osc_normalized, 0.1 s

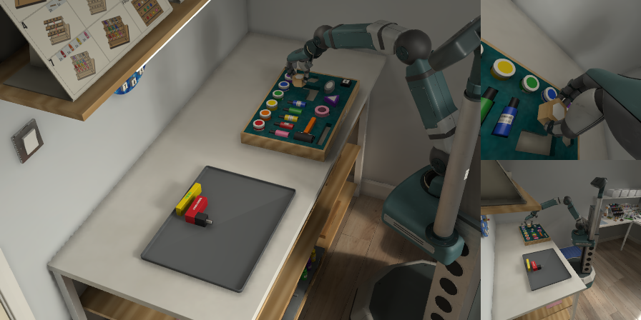R 697 -3 126, 2 -13 -99, 99 15 0, 39, tips 15 20 125, 21 74 125, 4 74 125. Base. Camera -615 1258 1338, 60 -45 -66, -63 -77 -6

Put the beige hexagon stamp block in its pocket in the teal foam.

[0.049, -0.133, -0.003, 0.009, -0.003, -0.049, 0.50, 0.000, 0.000, 0.000, 0.000, 0.000, 0.000, 0.000, 0.000, 0.000, 0.000, 0.000, 0.000]
